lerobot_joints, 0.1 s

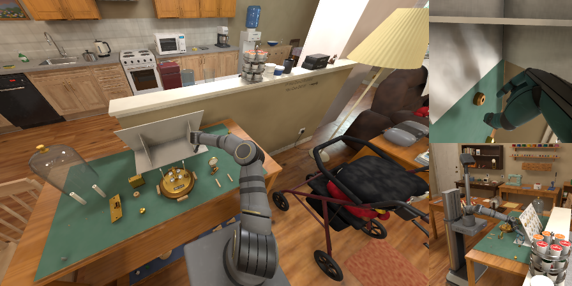R joints 32 67 57 75 -119 55 35, 684 -91 50, 13 -70 -71, 98 18 0, 20, tips 13 17 104, 13 62 105, 6 37 62. Torso joints 532. Base. Camera 17 128 660, 68 -27 -68, -37 -93 0
{"j1.pos": 32.1, "j2.pos": 66.8, "j3.pos": 57.3, "j4.pos": 74.5, "j5.pos": -119.2, "j6.pos": 54.8, "j7.pos": 35.4, "grip.pos": 25, "thumb_x.pos": 12.6, "thumb_y.pos": 17.0, "thumb_z.pos": 104.2, "index_x.pos": 13.0, "index_y.pos": 62.0, "index_z.pos": 105.1, "middle_x.pos": 5.6, "middle_y.pos": 37.1, "middle_z.pos": 61.8, "t1.pos": 531.9, "forward.pos": 0.0, "left.pos": 0.0, "turn_left.pos": 0.0}

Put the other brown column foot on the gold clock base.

{"j1.pos": 31.5, "j2.pos": 68.5, "j3.pos": 55.8, "j4.pos": 74.0, "j5.pos": -121.0, "j6.pos": 54.0, "j7.pos": 37.3, "grip.pos": 25, "thumb_x.pos": 12.6, "thumb_y.pos": 18.4, "thumb_z.pos": 104.2, "index_x.pos": 13.1, "index_y.pos": 61.0, "index_z.pos": 105.1, "middle_x.pos": 5.6, "middle_y.pos": 37.1, "middle_z.pos": 61.9, "t1.pos": 531.9, "forward.pos": 0.0, "left.pos": 0.0, "turn_left.pos": 0.0}
